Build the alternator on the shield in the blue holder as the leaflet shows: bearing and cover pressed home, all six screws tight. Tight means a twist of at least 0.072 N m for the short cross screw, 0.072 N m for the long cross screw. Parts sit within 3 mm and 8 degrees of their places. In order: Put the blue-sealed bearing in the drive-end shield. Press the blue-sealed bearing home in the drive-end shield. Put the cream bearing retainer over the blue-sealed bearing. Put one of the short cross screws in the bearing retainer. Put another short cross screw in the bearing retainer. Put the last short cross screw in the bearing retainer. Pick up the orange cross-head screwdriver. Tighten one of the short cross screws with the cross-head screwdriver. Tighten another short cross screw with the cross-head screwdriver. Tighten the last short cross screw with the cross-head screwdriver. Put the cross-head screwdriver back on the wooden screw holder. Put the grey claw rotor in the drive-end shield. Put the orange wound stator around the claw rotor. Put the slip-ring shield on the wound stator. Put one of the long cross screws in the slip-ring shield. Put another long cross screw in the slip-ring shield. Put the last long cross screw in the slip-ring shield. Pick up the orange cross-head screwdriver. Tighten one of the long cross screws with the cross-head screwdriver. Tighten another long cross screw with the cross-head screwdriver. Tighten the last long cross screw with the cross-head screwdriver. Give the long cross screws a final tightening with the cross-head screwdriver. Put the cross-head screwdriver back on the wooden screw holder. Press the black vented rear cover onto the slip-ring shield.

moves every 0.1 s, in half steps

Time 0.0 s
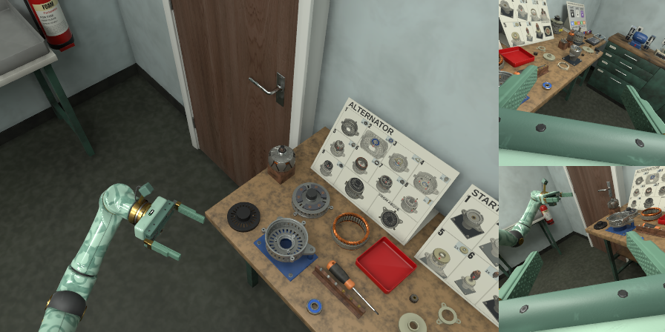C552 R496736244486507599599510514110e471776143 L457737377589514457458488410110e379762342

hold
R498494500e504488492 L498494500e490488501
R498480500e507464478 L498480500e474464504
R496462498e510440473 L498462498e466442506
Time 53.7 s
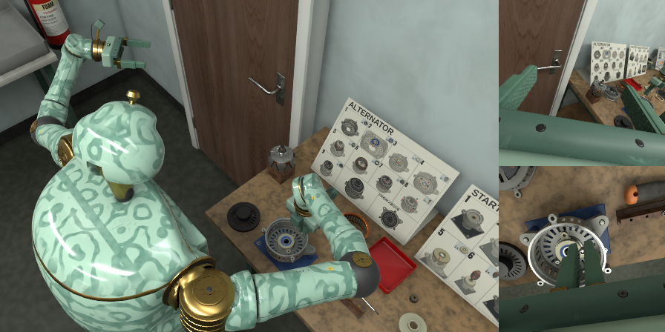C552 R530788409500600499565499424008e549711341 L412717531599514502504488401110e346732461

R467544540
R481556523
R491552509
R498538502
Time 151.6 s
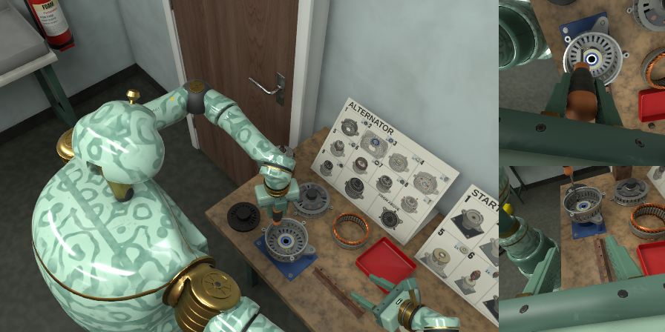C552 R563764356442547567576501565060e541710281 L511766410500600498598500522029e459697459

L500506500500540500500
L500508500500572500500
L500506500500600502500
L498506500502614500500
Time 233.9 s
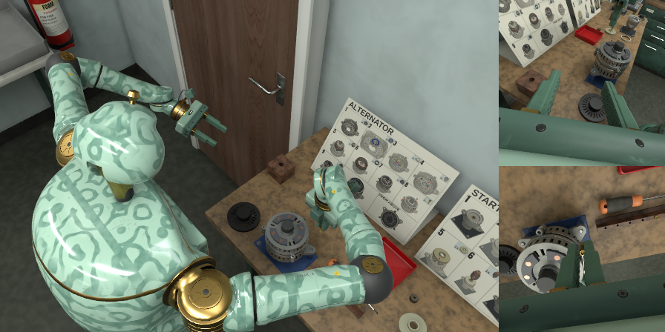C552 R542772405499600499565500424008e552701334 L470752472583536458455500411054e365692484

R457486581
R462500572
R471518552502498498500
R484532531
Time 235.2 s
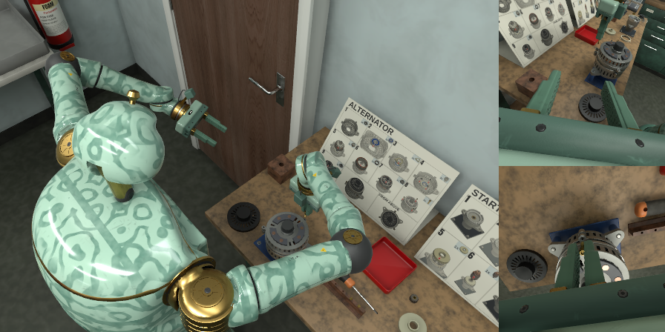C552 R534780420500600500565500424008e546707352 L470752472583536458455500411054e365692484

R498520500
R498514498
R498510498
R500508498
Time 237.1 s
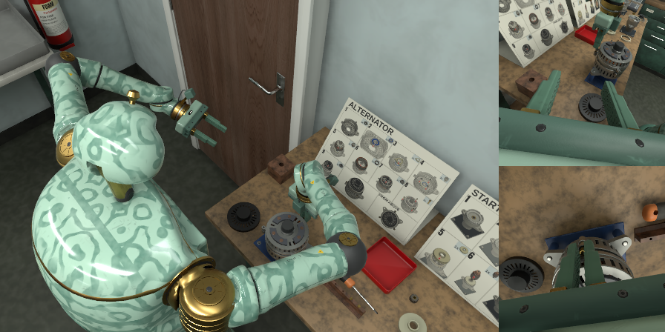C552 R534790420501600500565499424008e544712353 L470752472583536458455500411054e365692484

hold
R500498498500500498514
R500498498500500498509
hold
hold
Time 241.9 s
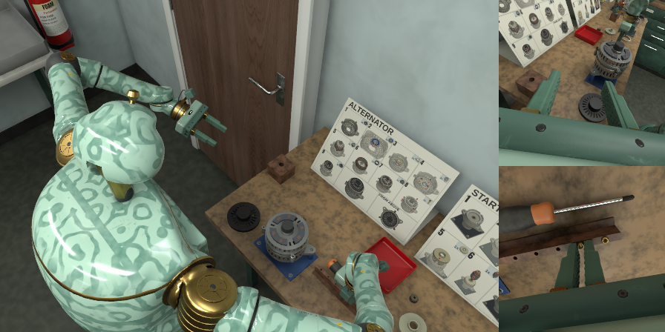C552 R563810363500600500564500423008e549715305 L470752472583536458455500411054e365692484

R500460500
R500454500
R498450502500502500500
R492446505500504500500
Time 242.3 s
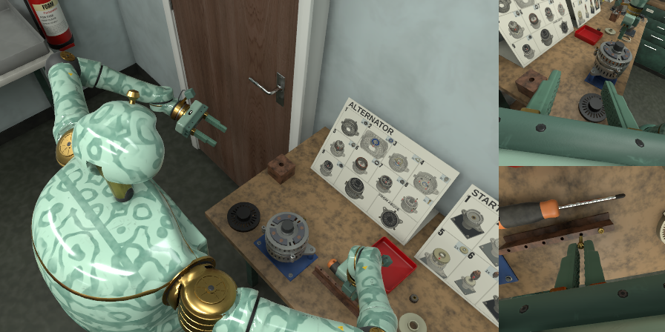C552 R563801364500600500564500423008e549710302 L470752472583536458455500411054e365692484

R477432517500510500500
R460422532500518500500
R445422543500524500500
R433428552500528502500
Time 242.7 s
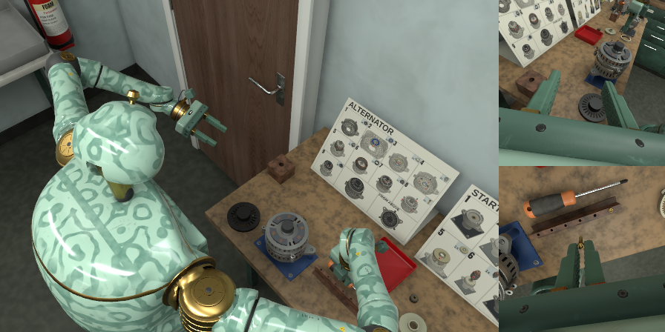C552 R556785369501600501554500416008e550705302 L470752472583536458455500411054e365692484

R426436556500530502500e511480543
R424444559500532502500e513480557
R420450561500536500500
R418454563500538500500
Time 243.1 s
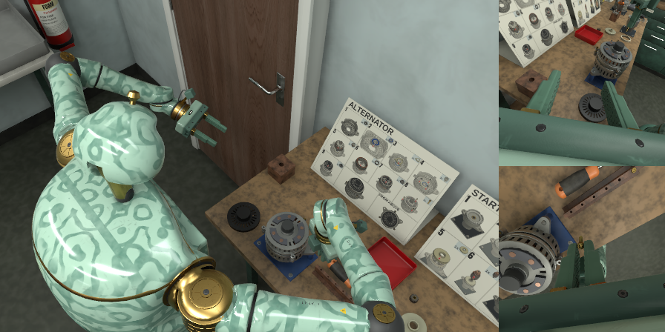C552 R542774380500600500536500407008e553701313 L470752472583536458455500411054e365692484

R416460563502538502500
R416466565502538502500
R414474565502538500500
R412482567502536500500
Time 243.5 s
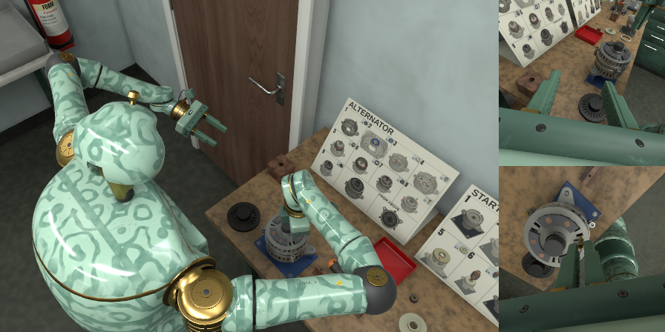C552 R521765396501600500504500400008e552702332 L470752472583536458455500411054e365692484

R412494567502534502500
R414506567502534502500
R418526561502530500500
R427544554502526500500
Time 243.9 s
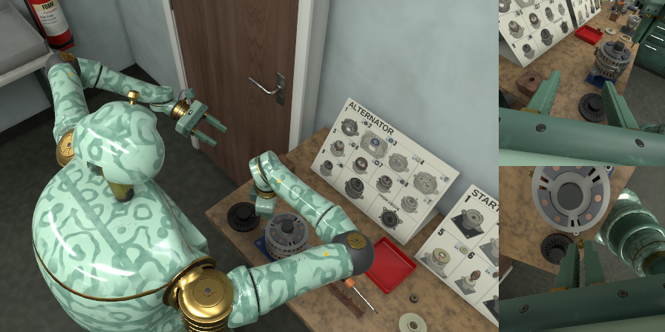C552 R503766410500600499479499402008e546707353 L470752472583536458455500411054e365692484

R446562539502520502500
R466570524502514502500
R485558511502510500500
R496538504
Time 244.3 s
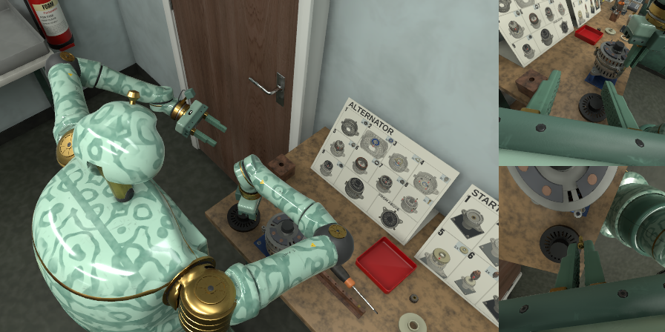C552 R494779416500600499468499405008e539717360 L470753472583536458455500411054e365692484

R500518500500502500500
R500506498
hold
hold
hold
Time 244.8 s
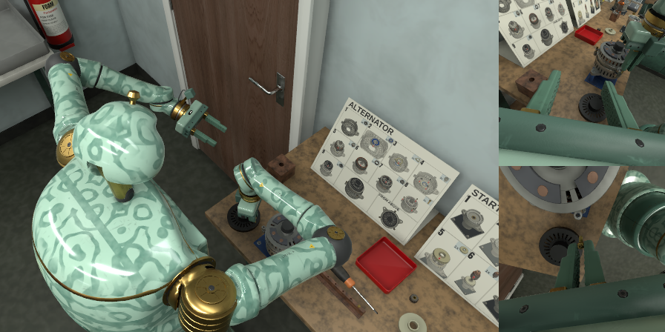C552 R494782416500600499467499406008e539719360 L470752472583536458455500411054e365692484

hold
R512502495
R523504489
R527504486
R527504486
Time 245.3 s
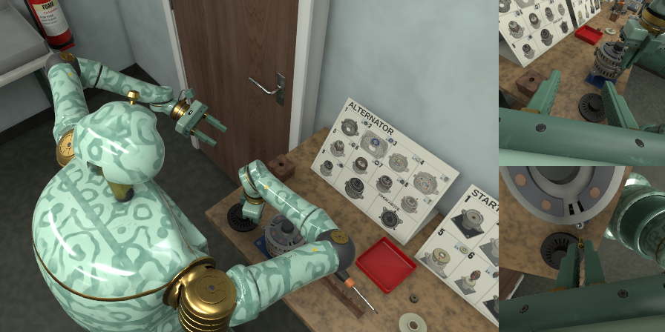C552 R498783414500600500467499406008e541719357 L470752472583536458455500411054e365692484

R519504491
R508506495
R502508498498500498500
R500510500
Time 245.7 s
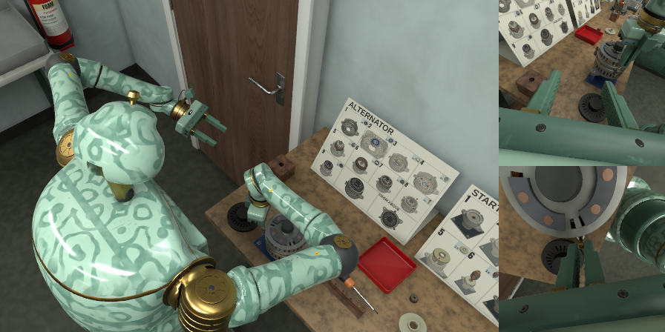C552 R501784413500600499467499406008e542719355 L470752472583536458455500411054e365692484

R500510500500500500500
R500510498
R500506498
hold
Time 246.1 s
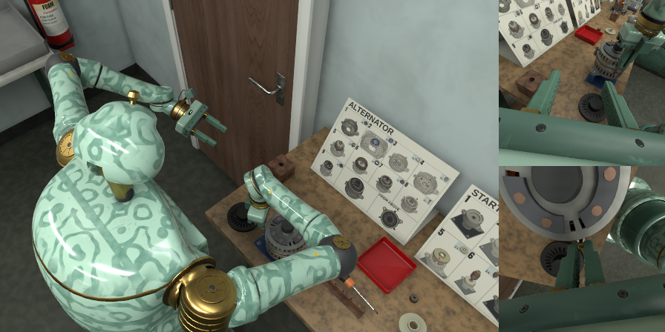C552 R501786413500600499467499406008e541720355 L470752472583536458455500411054e365692484

R500500500
hold
R500500500
R500508498
R500516498
R500516500
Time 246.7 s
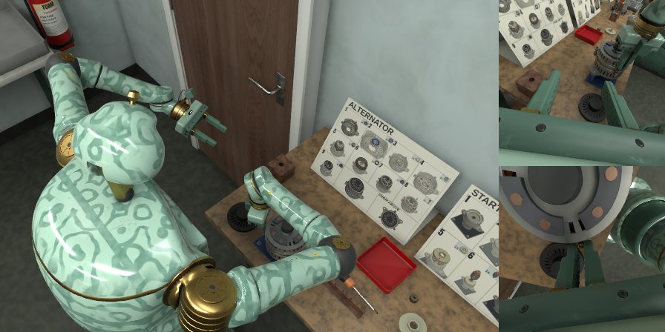C552 R501788413500600499467499406008e541721355 L470752472583536458455500411054e365692484

R498512500
R498508498
hold
R500500498
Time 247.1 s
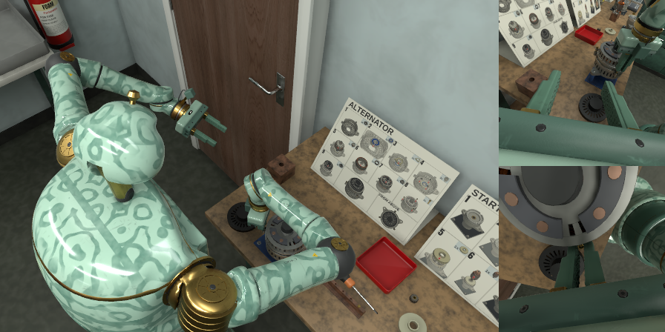C552 R501790413500600499467499406008e540722355 L470752472583536458455500411054e365692484

hold
R500500498500500500514
R500500498500500500509
hold
hold
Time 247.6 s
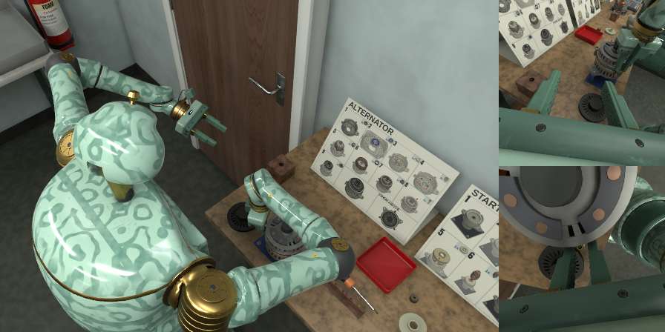C552 R501790413500600499467499406017e540723355 L470752472583536458455500411054e365692484

R500498500
hold
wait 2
R498480500
R496460500
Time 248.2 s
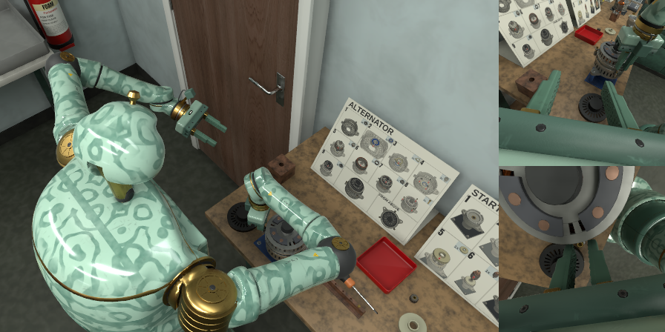C552 R501788413500600499467499406017e541722355 L470752472583536458455500411054e365692484

R498442498500496500500
R506432492500492500500
R521436479500488500500
R540446464498486500500
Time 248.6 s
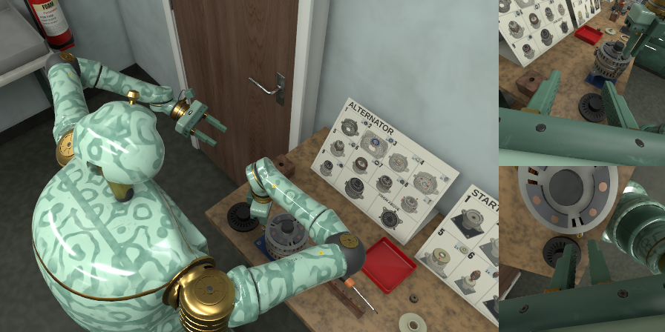C552 R504774410500600500473500404017e544713353 L470752472583536458455500411054e365692484

R557462449498480500500
R570478438498474500500
R576494433498470500500
R578504433500468500500
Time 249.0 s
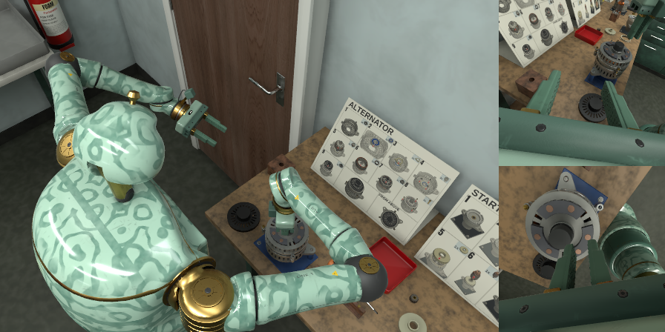C552 R519770397500600500493500400017e551706337 L470752472583536458455500411054e365692484

R578516433498466500500
R578522433498464500500
R576526433498464500500
R576530435498464500500
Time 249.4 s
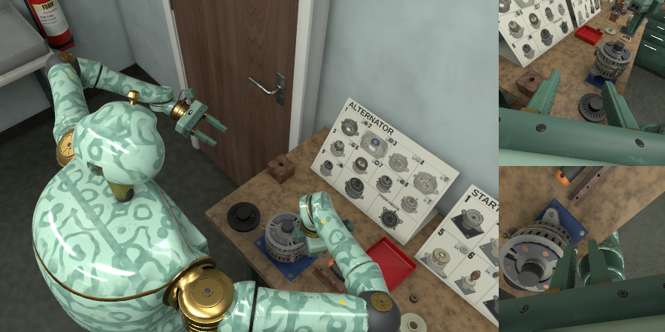C552 R535775383500600500520500402017e553704317 L470752472583536458455500411054e365692484

R576534437498464500500
R572538436500464500500
R572542438500464498500
R570546438500466498500e489502455
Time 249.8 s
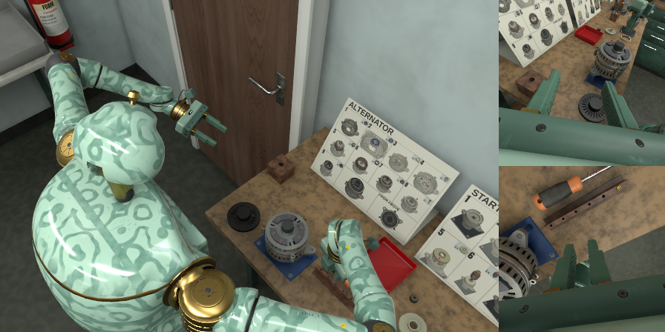C552 R552784370500600500545500411017e551705303 L470752472583536458455500411054e365692484

R568552440498470500500e490502465
R566556444498472500500
R557560451500478500500
R545560459500482498500
